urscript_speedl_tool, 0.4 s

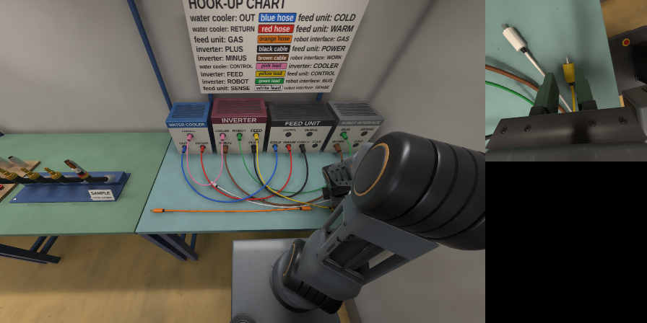R 365 575 281, 39 92 -5, -15 1 -99, 26. Base. Camera 628, 0 76 65, 100 0 0

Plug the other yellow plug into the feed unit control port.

speedl(in_tool([-0.026, 0.009, 0.060, 0.01, 0.05, 0.00]), a=5)
rq_move(184)
set_base([0.000, 0.000, 0.000])
